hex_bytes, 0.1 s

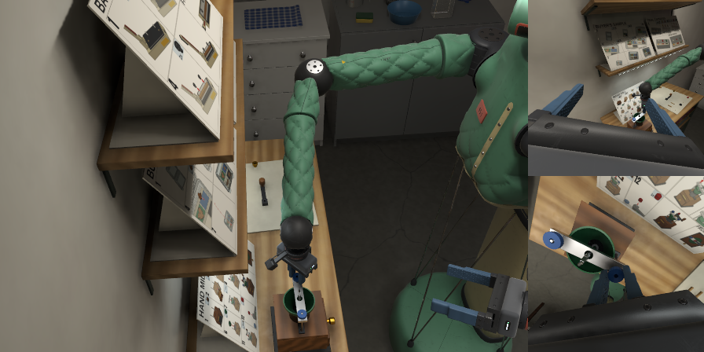R 30 1278 830, 0 100 0, -72 0 69, 26. L 284 812 495, -87 16 47, 49 35 80, 110. Base. Camera 1495, -4 72 70, 100 5 0

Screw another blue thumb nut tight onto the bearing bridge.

7FC800811800800800FF8804803800800800800000800800800
